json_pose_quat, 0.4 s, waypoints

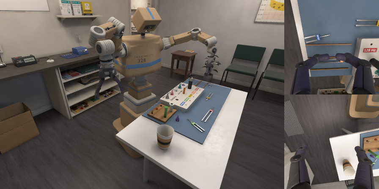R 417 -526 252, 0 0 -100, 0 100 0, 126, tips 0 -74 146, 0 74 147. L 437 458 120, 8 -3 -100, 28 -96 5, 14, tips 0 17 129, 0 -13 129. Base. Camera 1064 -828 634, -68 55 -49, 62 78 2
{"right": {"position": [0.417, -0.526, 0.252], "rotation": [0.001, 0.000, -1.000, -0.001], "gripper": 0.126, "thumb": [0.000, -0.074, 0.146], "index": [0.000, 0.074, 0.147]}, "left": {"position": [0.437, 0.458, 0.120], "rotation": [0.020, 0.989, 0.143, 0.038], "gripper": 0.014, "thumb": [0.000, 0.017, 0.129], "index": [0.000, -0.013, 0.129]}, "base": [0.000, 0.000, 0.000]}

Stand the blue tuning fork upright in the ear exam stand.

{"right": {"position": [0.418, -0.526, 0.252]}, "left": {"position": [0.442, 0.554, 0.036], "rotation": [-0.002, 0.973, 0.229, -0.003], "gripper": 0.015, "thumb": [0.000, 0.016, 0.130], "index": [0.000, -0.016, 0.130]}}
